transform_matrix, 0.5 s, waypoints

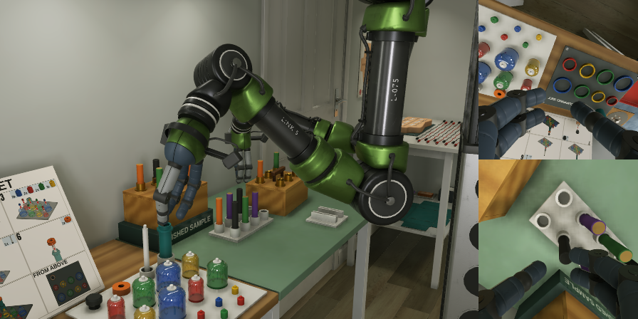R 517 -213 147, -1 -1 -100, -62 79 0, 23, tips 0 -21 145, 12 19 147, -12 19 146. L 363 450 285, 27 8 -96, -10 99 5, 25, tips 0 21 145, 12 -21 146, -12 -20 146. Base. Camera -18 1077 554, 37 -89 -25, -92 -39 0
right matrix: -0.786 -0.618 -0.006 0.517 -0.618 0.786 -0.006 -0.213 0.008 -0.001 -1.000 0.147; gripper: 0.023; thumb: 0.000 -0.021 0.145; index: 0.012 0.019 0.147; middle: -0.012 0.019 0.146
left matrix: -0.959 -0.099 0.266 0.363 -0.081 0.994 0.078 0.450 -0.272 0.053 -0.961 0.285; gripper: 0.025; thumb: 0.000 0.021 0.145; index: 0.012 -0.021 0.146; middle: -0.012 -0.020 0.146
base: 0.000 0.000 0.000

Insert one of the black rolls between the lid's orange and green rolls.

right matrix: -0.784 -0.621 -0.004 0.518 -0.621 0.784 -0.002 -0.203 0.004 0.001 -1.000 0.137; index: 0.012 0.020 0.147
left matrix: -0.959 -0.099 0.266 0.362 -0.081 0.994 0.077 0.450 -0.272 0.052 -0.961 0.285; gripper: 0.024; thumb: 0.000 0.022 0.145
